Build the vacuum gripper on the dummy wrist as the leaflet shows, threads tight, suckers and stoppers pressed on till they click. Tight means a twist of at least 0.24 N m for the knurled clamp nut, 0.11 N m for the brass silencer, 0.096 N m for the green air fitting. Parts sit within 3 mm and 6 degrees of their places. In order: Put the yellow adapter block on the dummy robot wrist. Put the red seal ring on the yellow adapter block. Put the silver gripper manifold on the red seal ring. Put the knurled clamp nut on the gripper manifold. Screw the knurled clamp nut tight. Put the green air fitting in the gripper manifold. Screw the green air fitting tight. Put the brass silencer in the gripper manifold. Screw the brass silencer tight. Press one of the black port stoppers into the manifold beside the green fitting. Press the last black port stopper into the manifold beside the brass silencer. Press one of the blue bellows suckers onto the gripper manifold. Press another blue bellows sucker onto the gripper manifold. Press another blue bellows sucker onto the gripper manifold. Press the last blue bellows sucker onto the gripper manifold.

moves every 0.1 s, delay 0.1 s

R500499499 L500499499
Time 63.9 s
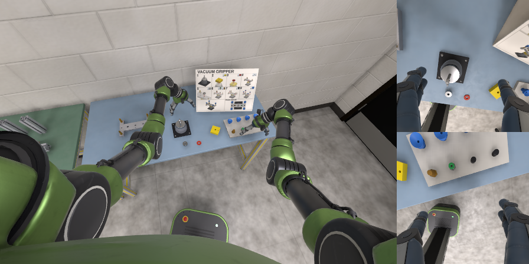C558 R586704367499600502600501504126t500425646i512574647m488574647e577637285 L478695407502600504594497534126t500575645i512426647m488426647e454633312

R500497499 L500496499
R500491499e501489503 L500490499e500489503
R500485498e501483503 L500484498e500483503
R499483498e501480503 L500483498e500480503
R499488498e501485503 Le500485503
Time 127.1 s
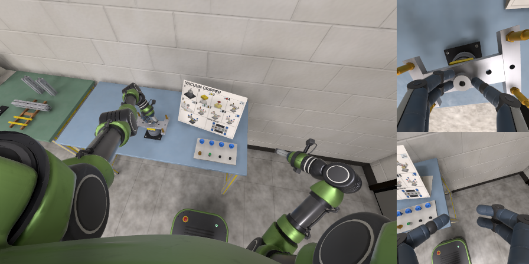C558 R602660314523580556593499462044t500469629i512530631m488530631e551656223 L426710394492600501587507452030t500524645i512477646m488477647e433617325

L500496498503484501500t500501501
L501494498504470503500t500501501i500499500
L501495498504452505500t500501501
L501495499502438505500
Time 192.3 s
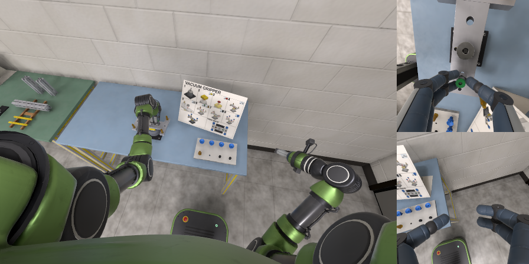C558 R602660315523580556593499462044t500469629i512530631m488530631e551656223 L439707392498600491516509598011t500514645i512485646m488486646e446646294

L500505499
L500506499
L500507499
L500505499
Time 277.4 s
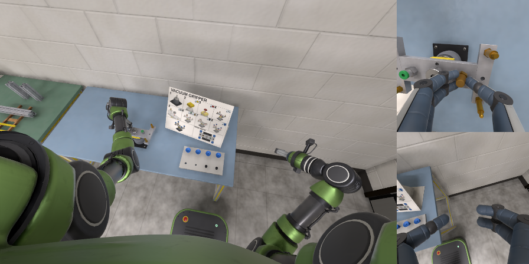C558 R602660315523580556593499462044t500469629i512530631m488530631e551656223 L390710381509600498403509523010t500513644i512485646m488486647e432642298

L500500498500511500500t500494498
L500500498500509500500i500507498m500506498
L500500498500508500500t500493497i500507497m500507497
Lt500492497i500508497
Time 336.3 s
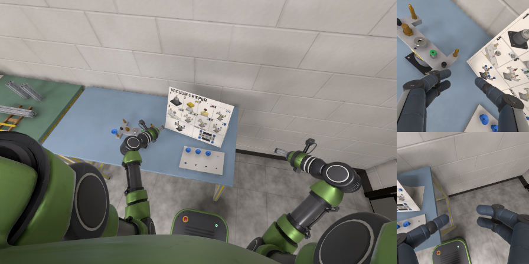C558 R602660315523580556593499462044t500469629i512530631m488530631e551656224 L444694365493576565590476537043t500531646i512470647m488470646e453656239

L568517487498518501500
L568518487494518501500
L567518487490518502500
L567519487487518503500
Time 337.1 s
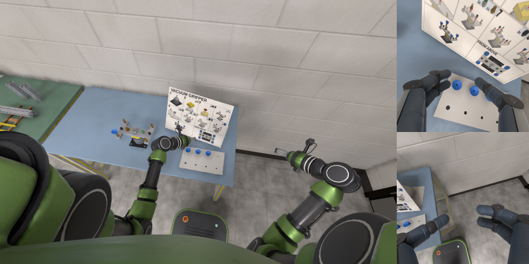C558 R602660315523580556593499462044t500469629i512530631m488530631e551656224 L487706357512586550599484505043t500531646i512470647m488470646e449656243

L557518487478513510500
L553517488477512510500
L549516488478511511500
L542515490478510511500
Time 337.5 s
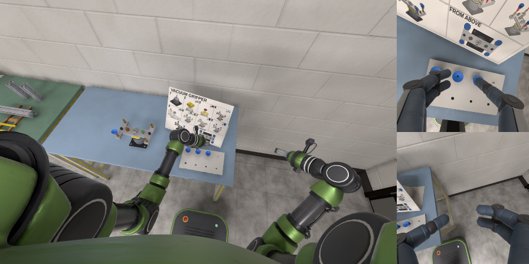C558 R602660315523580556593499462044t500469629i512530631m488530631e551656223 L506713352508596527600494493043t500531646i512470647m488470646e453656258

L535515491480509511500
L524515493485506509500
L514516495491504506500
L506512497
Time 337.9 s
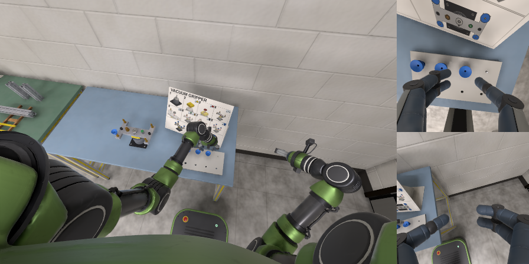C558 R602660315523580556593499462044t500469629i512530631m488530631e551656223 L517718349497600505598504483043t500531646i512470647m488470646e461653273

hold
hold
hold
hold
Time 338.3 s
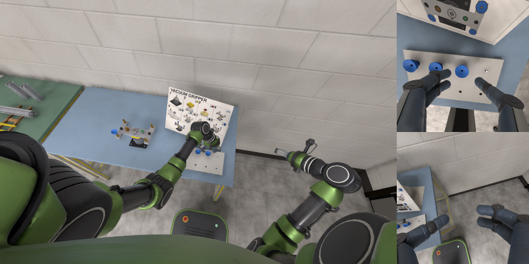C558 R602660315523580556593499462044t500469629i512530631m488530631e551656223 L519721348494600501598506481043t500531646i512470647m488470646e464652276

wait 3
L498500499
hold
hold
L499499500
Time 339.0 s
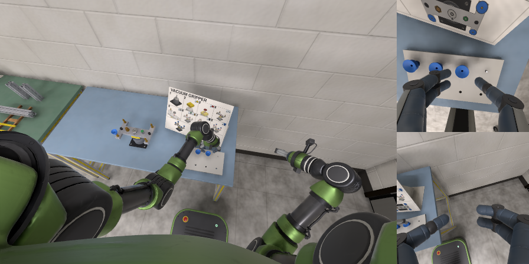C558 R602660315523580556593499462044t500469629i512530631m488530631e551656223 L519722348495600501598506481043t500531646i512470647m488470646e463652276

hold
hold
L500507499
L499514499
L499520499
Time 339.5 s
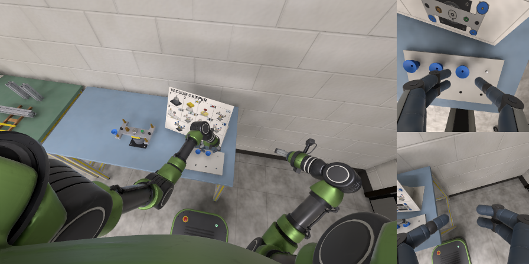C558 R602660315523580556593499462044t500469629i512530631m488530631e551656223 L519722348495600501598506481043t500531646i512470647m488470646e464652276

L499520499
L499520499
L499518499
L499512499
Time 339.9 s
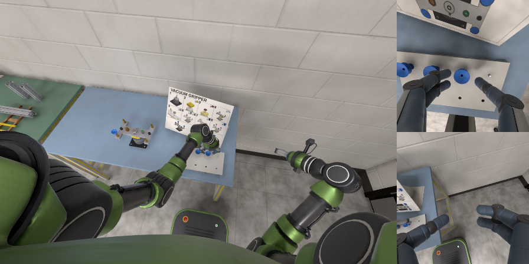C558 R602660315523580556593499462044t500469629i512530631m488530631e551656223 L519728348494600501598506481043t500531646i512470647m488470646e464652277

L499506499
hold
L500500499t500495500i500505500m500504500
Lt500494500m500505500
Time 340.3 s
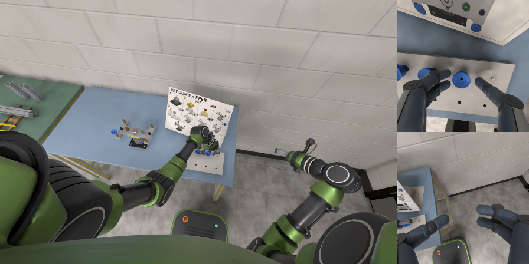C558 R602660315523580556593499462044t500469629i512530631m488530631e551656223 L519732348495600501598506481043t500531646i512470647m488470646e465651278

Li500506500
Lt500494500i500506500m500505500
Lt500494500i500506500m500505500
Lt500494500i500506500m500505500
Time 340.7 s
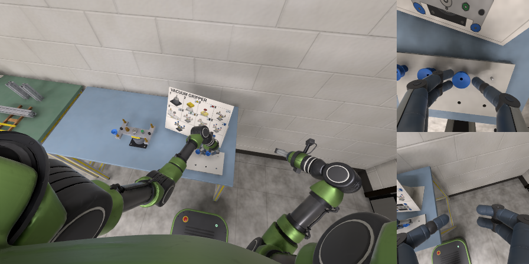C558 R602660315523580556593499462044t500469629i512530631m488530631e551656223 L519732348495600501598506481032t500525646i512476647m488475646e465651278

Lt500499500i500501500m500501500
Lt500489496i500509497m500508498
Lt500478490i500517493m500516494
Lt500470484i500524490m500523491
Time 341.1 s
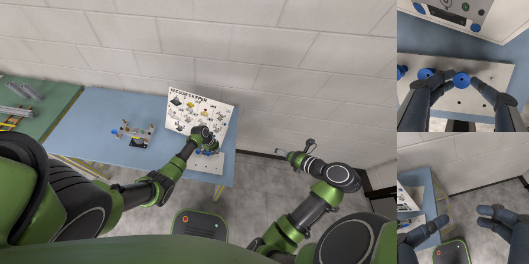C558 R602660315523580556593499462044t500469629i512530631m488530631e551656223 L519732348495600501598506481025t500521646i512479647m488478647e465651278

Lt500472486
Lm500523491
Lt500474488
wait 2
L499488499
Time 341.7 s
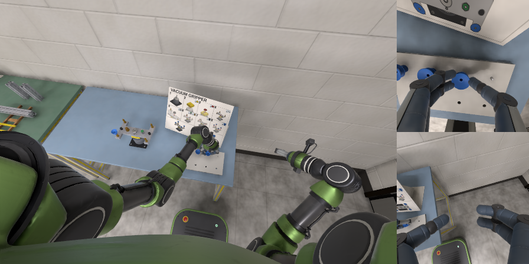C558 R602660315523580556593499462044t500469629i512530631m488530631e551656223 L519732348495600501598506481022t500518644i512480646m488478646e465651278

L497476500500499500500
L488467505500495500500
L475464511500491500500
L461466518499487500500
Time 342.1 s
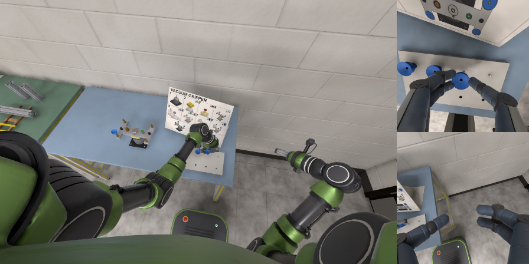C558 R602660315523580556593499462044t500469629i512530631m488530631e551656223 L517725349495600501599505484022t500518644i512480646m488478646e463652276

L450468523499485500500
L443472526499484500500
L439475527500483500500
L437476527500484501500
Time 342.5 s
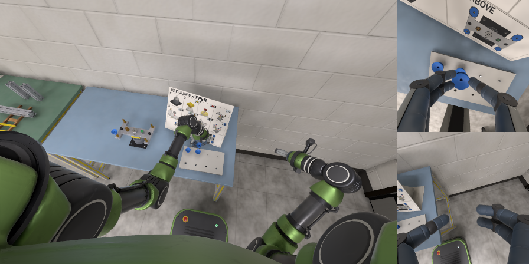C558 R602660315523580556593499462044t500469629i512530631m488530631e551656223 L502715357495600499600505500022t500518644i512480646m488478646e459653275

L437477526500484501500
L437477526500484501500
L437477526500484501500
L436477526500484501500
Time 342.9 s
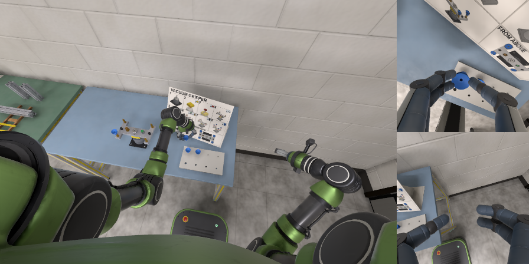C558 R602660315523580556593499462044t500469629i512530631m488530631e551656223 L482708365495600498598505518022t500518644i512480646m488478646e455653277

L436477526500485501500
L436477525501484501500t500475488i500524490m500524490
L436478525501484500500
L436477524501484500500
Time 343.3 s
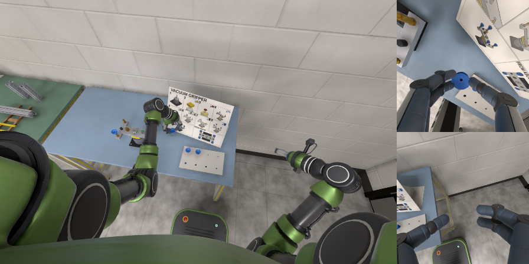C558 R602660315523580556593499462044t500469629i512530631m488530631e551656223 L462701374495600498594505535022t500519644i512480646m488478646e450651282

L436478524500484500500
L437478524500483501500
L439481523500483501500
L448487519500485501500
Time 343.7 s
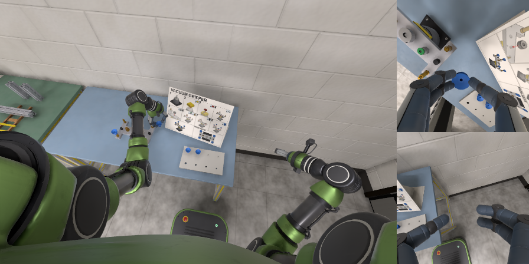C558 R602660315523580556593499462044t500469629i512530631m488530631e551656223 L442694382496600497586505551022t500519644i512480646m488478646e444648289

L460495514500488500500
L476505508500492500500
L488512503
L496511500501498501500
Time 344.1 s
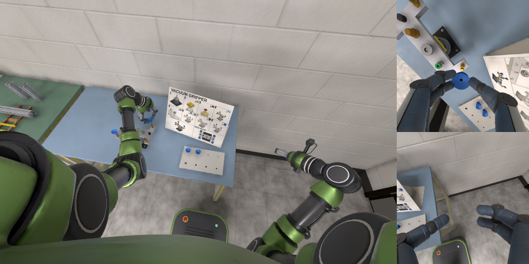C558 R602660315523580556593499462044t500469629i512530631m488530631e551656223 L430693387497600496579505561022t500519644i512480646m488478646e439645294

hold
hold
hold
hold
